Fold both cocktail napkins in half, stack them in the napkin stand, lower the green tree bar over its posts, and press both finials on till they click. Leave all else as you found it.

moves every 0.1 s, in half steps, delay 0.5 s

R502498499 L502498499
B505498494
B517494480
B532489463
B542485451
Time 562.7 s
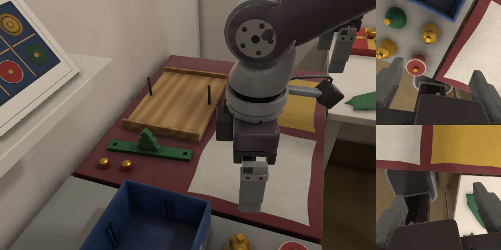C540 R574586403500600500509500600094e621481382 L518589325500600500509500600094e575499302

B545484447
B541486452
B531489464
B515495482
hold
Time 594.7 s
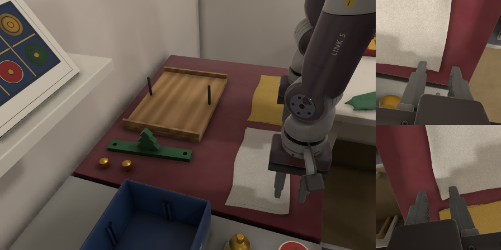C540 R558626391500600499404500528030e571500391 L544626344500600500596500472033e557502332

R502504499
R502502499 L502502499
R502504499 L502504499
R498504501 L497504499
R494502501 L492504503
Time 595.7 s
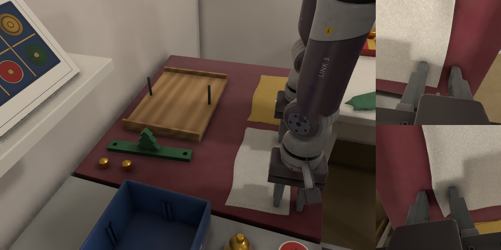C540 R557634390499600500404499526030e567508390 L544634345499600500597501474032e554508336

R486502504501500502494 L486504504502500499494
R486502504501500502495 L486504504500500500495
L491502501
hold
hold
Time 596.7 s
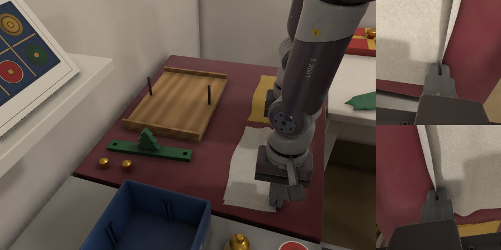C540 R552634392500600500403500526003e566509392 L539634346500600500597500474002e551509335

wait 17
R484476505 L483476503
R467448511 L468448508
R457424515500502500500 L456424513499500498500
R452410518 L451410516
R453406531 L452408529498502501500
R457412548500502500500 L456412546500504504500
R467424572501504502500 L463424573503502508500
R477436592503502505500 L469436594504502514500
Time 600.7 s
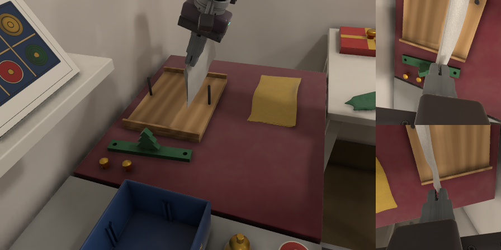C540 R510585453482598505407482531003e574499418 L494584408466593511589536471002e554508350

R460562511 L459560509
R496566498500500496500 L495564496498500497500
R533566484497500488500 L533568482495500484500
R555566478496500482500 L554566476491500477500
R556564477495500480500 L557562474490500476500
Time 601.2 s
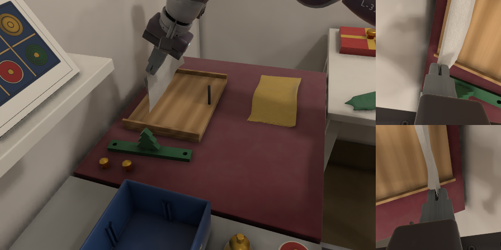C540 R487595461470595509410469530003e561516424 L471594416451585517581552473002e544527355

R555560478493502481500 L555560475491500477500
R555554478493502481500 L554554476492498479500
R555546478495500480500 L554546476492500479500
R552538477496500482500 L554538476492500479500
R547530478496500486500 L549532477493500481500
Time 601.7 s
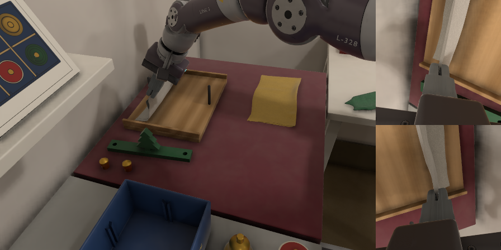C540 R488613460478597507408477530003e556527426 L472612415457589515584546472002e541539358

R542522481496500490513 L544522480495500484514
R529510487499500494500 L531510486496500490500
R520502490 L517500489
R512496493 L512496493
R509496492 L510496494
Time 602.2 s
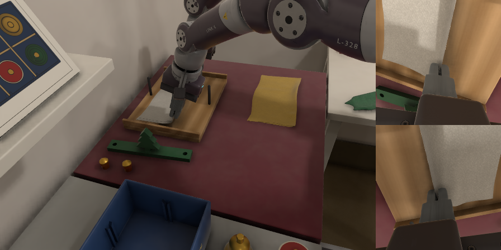C540 R503628455496600501405496532003e556531426 L487627410476597508592525469002e542540358

R507498493 L507496496
R504498495
hold
hold
hold
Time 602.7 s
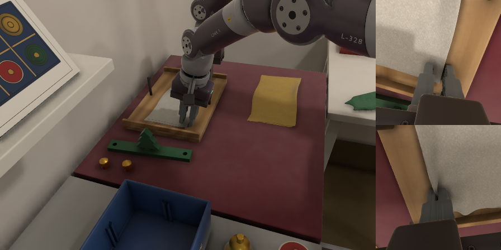C540 R508630453500600500405500532003e557529426 L493629408482598506593519469016e543538358

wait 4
R501496497
hold
hold
hold
R507472496500500500506 L507472496500500500506
R515444493500500500510 L515444493500500500510
R529422487 L530422488499500498500
R548416482 L548418482499500494500
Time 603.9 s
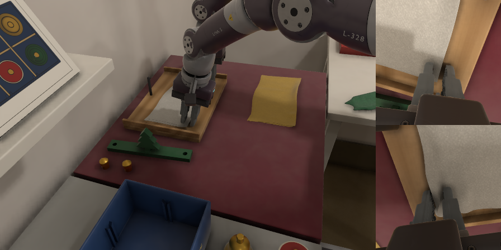C540 R509629453500600500405500532016e557528426 L494628408482598506593519469016e543538358

R574428483 L571428482497500492500
R595450486 L593450483496500490500
R608478496 L604480490496500490500
R612502506499502498503 L608504499496500490503
R613516512 L608516504495502491500
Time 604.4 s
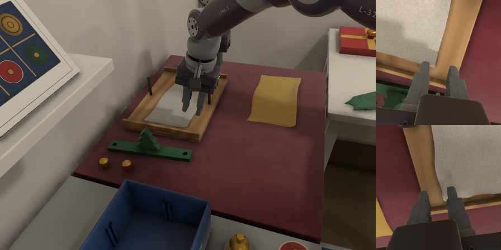C540 R514617451500600500405500532026e561519424 L498616407483598506593518469026e546528357

R613522512501500497504 L606522505496502490500
R615522511501500497500 L608524504496502490500
R615522511499502498500 L608524504497502492500
R614522514 L608524504497502492500
R612522513 L605522506497500492503
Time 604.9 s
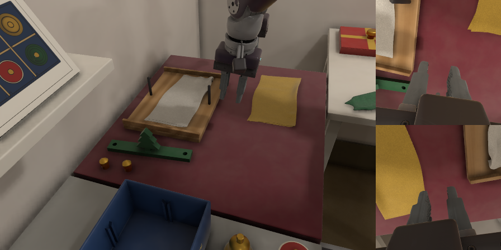C540 R540610451499600500406499533029e577502422 L524609405490599503594511468029e558513354

R598520510501502497500 L590520505497500492500
R575514508502502499503 L571516501499502494500
R543508501 L539508499
L513502499501500497500
hold
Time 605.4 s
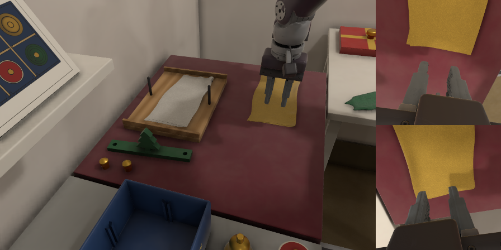C540 R570617456499600499406499534030e591499428 L552616408496600501594504466029e570512358

R502498499501500497500
R502498499 L502498499
hold
hold
hold
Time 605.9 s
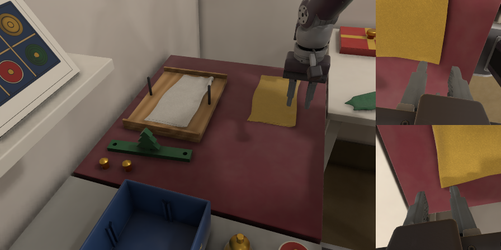C540 R583619458499600499406499534033e599499431 L564619409500600500594500466032e577513361

R497512495500498500500 L503512501500498500500
R488536491500494500500 L506538506500494500500
R484550489503492501500 L508554509500492500500
R486548490503492501500 L507550507500494500500
R493538493 L506538501503496501500
R498524497 L503526498503498501500
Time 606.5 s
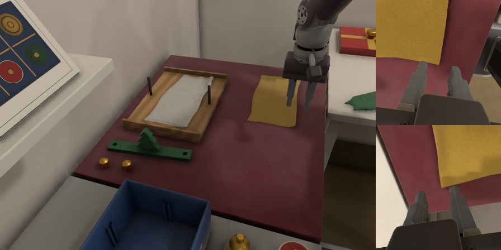C540 R584619458500600499406500534033e598499431 L564619409500600500594500466032e577513361

R500516496 L502518496
R501510497 L501512497
R501506497 L502508499
R502504499 L502504499
R502504499 L501506497
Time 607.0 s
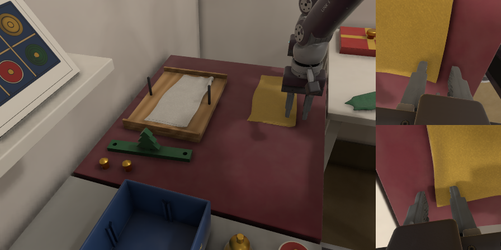C540 R580632456500600500404500529033e592508437 L566631411500600500596500471032e577522366

R500504500 L501504497
R497504499 L497504499
R492504503 L492504503
R486502504500500500492 L488504503499500498493
R483502503 L483504503
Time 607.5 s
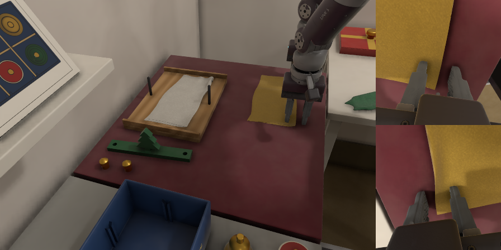C540 R580634456500600500404500529033e592510438 L566634411500600500596500471032e577524367

R485502502499500498480 L485504502500500500488
R488502503 L485504502
R488502503500498500494 L487504501500500500494
R483504503500500500494 L485504502499500498494
R486504504500500500495 L487504501
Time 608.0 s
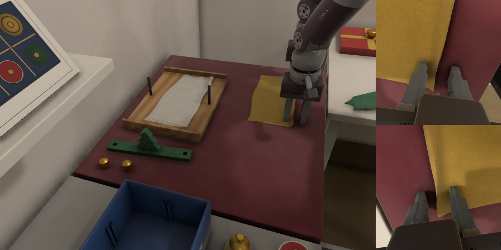C540 R579634456500600501404499529033e591511438 L565634411500600500596500471025e576524367

hold
R494502501 L494504499
hold
hold
hold
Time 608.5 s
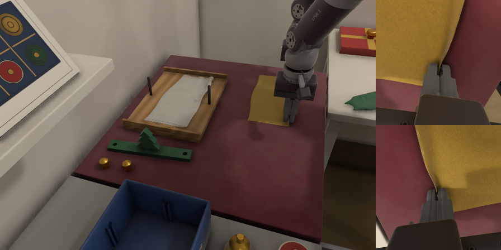C540 R576634457500600500404500529003e589511438 L561634412500600500596500471005e574526367

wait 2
R482476504 L480478503502500503500
R466446509 L463448509503500505500
R456420513498502501500 L455420514503502505495
R452408513 L451408512503502508500
R445406506 L443404507502500511500
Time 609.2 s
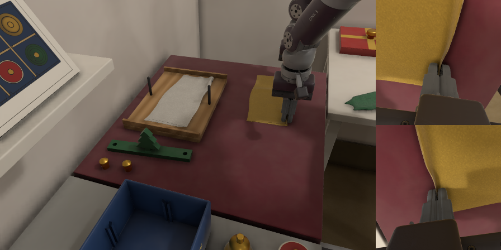C540 R575634458501600500404500529002e588511438 L560634413501600500596499471005e573526367

R435408498501500502500 L435408498502500511500
R424414484500502504500 L424416484503502512500
R416422470501502506500 L416424470504502514500
R411426463503502508500 L410426461504502514500
R411428459501502509500 L409428460504502514500
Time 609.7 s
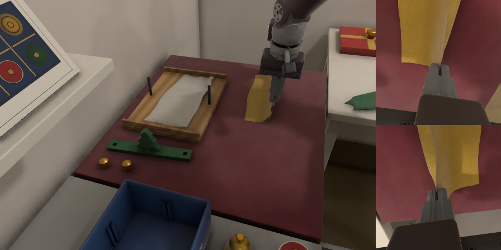C540 R564617461500600500404500530002e589502431 L549616415495600502595505471002e571518363

R409432462501502509500 L405432465505502516500
R404440470501500509500 L402440471504500518500
R393458491503500512500 L391458492505500520500
R385476515504502518500 L384478513508500524500
R381494531506500522500 L382496530509500525500
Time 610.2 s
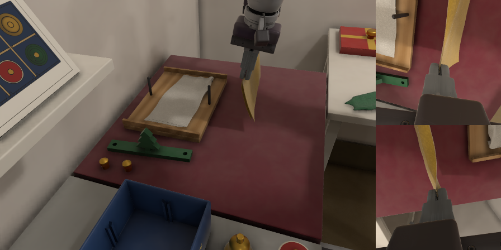C540 R542595454496600502405495531002e587494419 L527595409484599506594517469002e566506353

R385506538509500523500 L385506538510500527500
R400520536508500521500 L398518537509500525500
R415530529506500517500 L415530529508500521500
R424538526507500515500 L424540526507500519500
R430546524506500513500 L432548523507502519500
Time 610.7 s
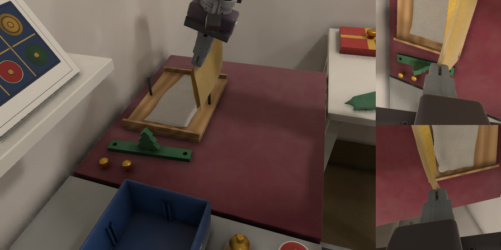C540 R514584451485599505406484532002e578496416 L498584406468594511589534470002e557504348

R440556521504500510500 L442556520507502515500
R457560515 L459562514
R496566500500500496500 L496566500500500496500
R532568487496500486500 L532568487495500484500
R551566480494500483500 L554566481494500478500
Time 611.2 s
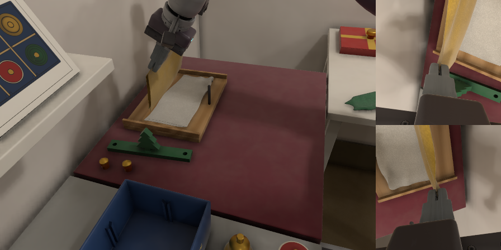C540 R487594460470595510410469530002e562515423 L471593415450585516580553473002e545526355

R556564480493500481500 L557566479491500475500
R554560481493500481500 L555562478491500477500
R551554480493500481500 L552554477492500479500
R553544479494500483500 L553544479495500480500
R553536479495500484500 L553536479495500480500
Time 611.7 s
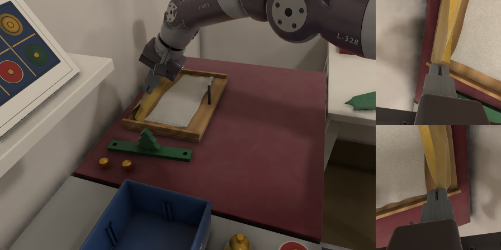C540 R486610460475597508408474530002e557526425 L470609416454587515583548472002e541537357

R548526479495500484500 L549528481493500481500
R542518484496500486514 L543520483495500484514
R528510488 L529510487496500490500
R516500492 L515500491
R510496494 L510494494
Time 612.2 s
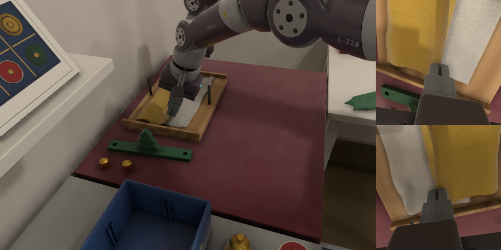C540 R500625456492600502405492531002e556530426 L484624411472596509591529470002e542540358

R509494495 L509494495
R507496496 L507498496
hold
hold
hold
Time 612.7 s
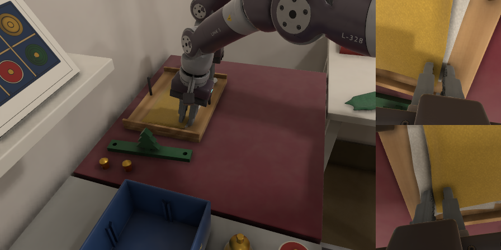C540 R508629453499600500405499531016e557529426 L492628408481598506593520469016e543539358

R507472496500500500506 L506470494500500500506
R513444490500504500516 L514440492500500500510
R516420476499514503500 L534420486501500497500
R516412457497526507509 L551414476499500494500
R507420435494542509500 L557424448497500492500
R495438416492554510506 L557442420496500490506
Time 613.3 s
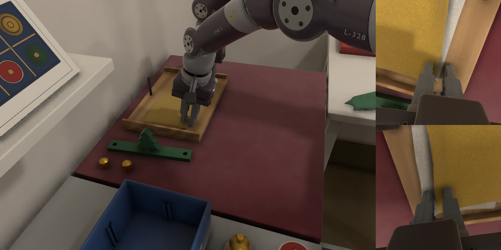C540 R509628453500600500405500531016e558528426 L493628408482598506593519469016e543537358

R476460404491562512500 L542464397496500490500
R462480401491564512506 L525480384495500491504
R456492398491564512500 L517490379495498491500
R452496396491566515505 L516494377496498493504
R451500394491566515500 L518494376496500493500
